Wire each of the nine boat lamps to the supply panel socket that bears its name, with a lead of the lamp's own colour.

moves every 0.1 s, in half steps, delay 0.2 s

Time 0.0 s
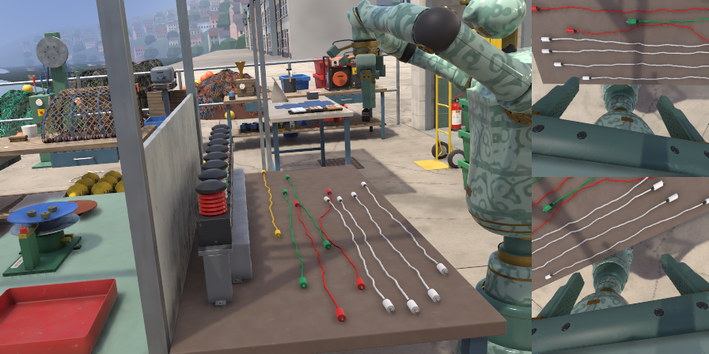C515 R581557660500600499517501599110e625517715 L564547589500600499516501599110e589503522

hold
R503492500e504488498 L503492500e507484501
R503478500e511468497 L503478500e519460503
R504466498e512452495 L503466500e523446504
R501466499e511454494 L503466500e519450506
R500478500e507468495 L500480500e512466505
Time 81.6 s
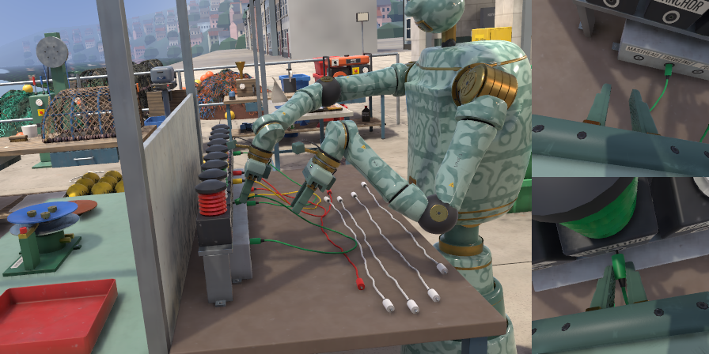C515 R475612605458591499496500600016e545544656 L512607559442582497495500600027e592606531

hold
hold
hold
R475506501
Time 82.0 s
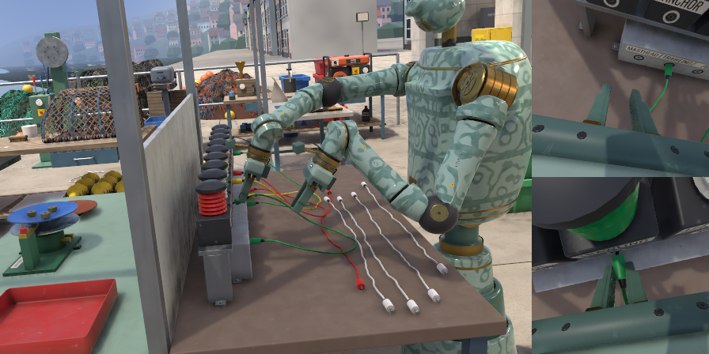C515 R474612605459591499497500600016e545544655 L512607559442582497495500600027e592606531

R487506502
R496506502
R503504503
R504502504
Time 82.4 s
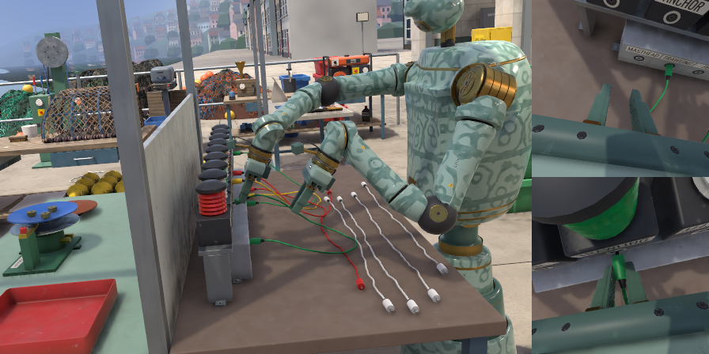C515 R474612605456590499496500600016e544543657 L511607559443582497495500600027e592606531

hold
hold
hold
R503498500
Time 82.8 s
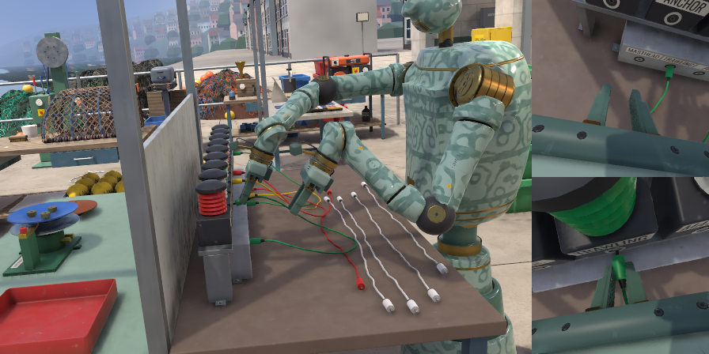C515 R475613605455589498495500600016e544542660 L510607559443582498495500600027e592606531

R506498500
hold
hold
hold
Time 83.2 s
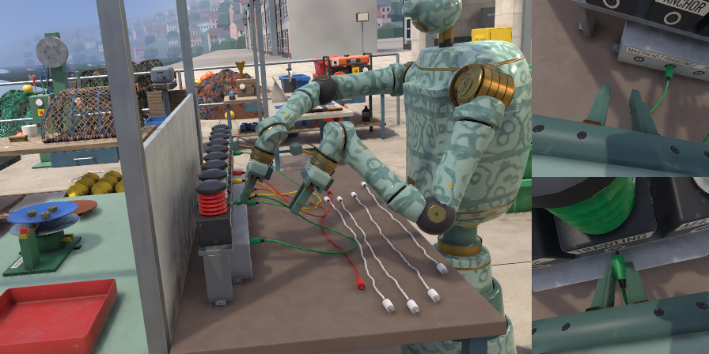C515 R475613605455589498495500600016e544542660 L511607559443582498495500600027e592606531

R500500500499500507500
R503498500499500516500
R504496501499500526500
R503496500498500530500
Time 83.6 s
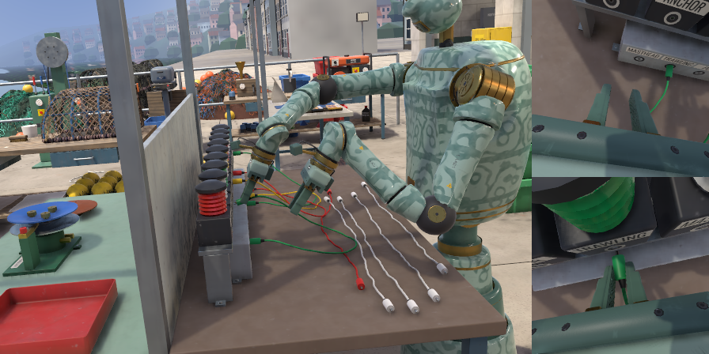C515 R476613605453588498495500600016e544541661 L511607559443582498495500600027e592606531

R499496499499500523500
R491498498499500513500
R487500497
R483500498500500503500
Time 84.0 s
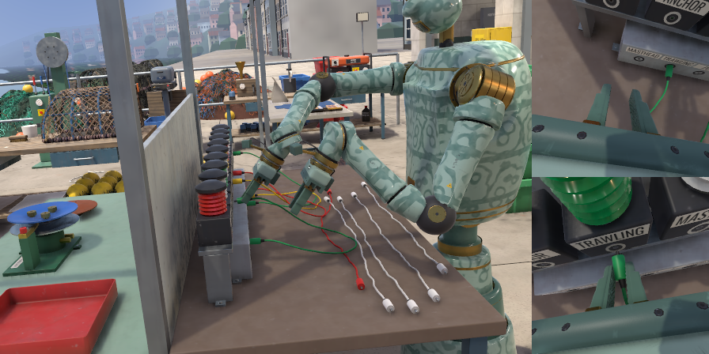C515 R476612605438578497495500600016e543540664 L511607559443582498495500600027e592606531

R480496498
R477496499
R474498499
R474498499
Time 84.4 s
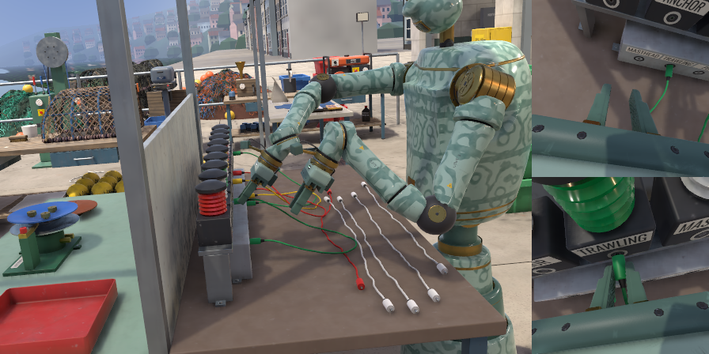C515 R474612605436577497496500600016e543541662 L511607559443582497495500600027e592606531

hold
hold
hold
R486496501
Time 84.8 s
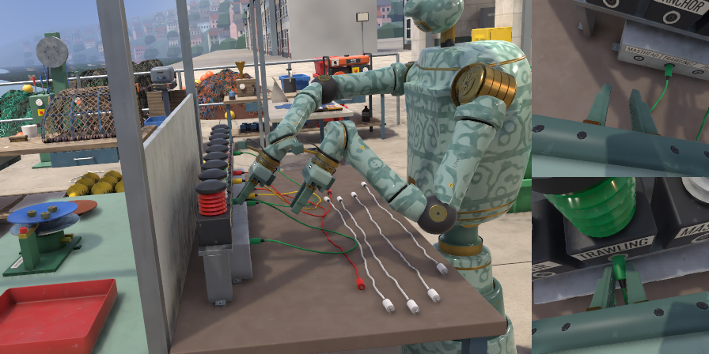C515 R472612605437578497496500600016e544542661 L511607559443582497495500600027e592606531

R494496500
R500496500
R504496501
hold
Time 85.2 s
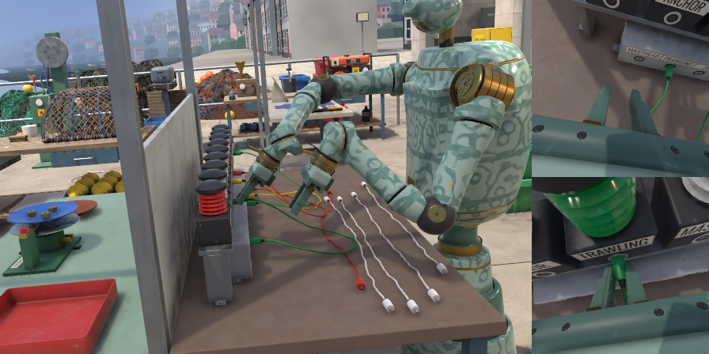C515 R472612605436577497496500600016e543541662 L511607559443582498495500600027e592606531

R506496500 L503498500
hold
hold
R503496500500500500511 L505500494500496500500
L510500485500490500500
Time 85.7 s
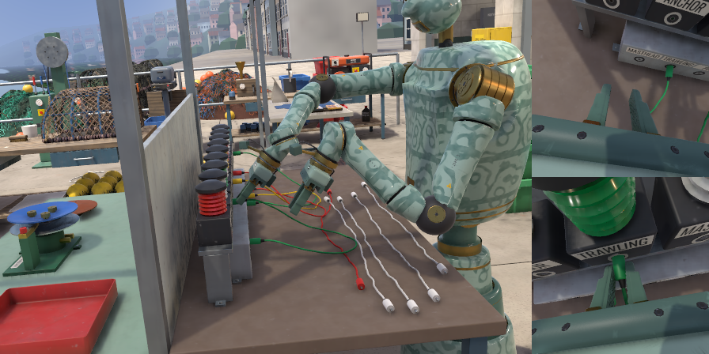C515 R472613605435576497495500600016e543541663 L510607559443582498495500600027e592606531

R507490501 L517502472500482500500
R514482502 L520506462500476500500
R526470504500506500500 L524508452500470500500
R539460508499510499500 L529508443500466500500
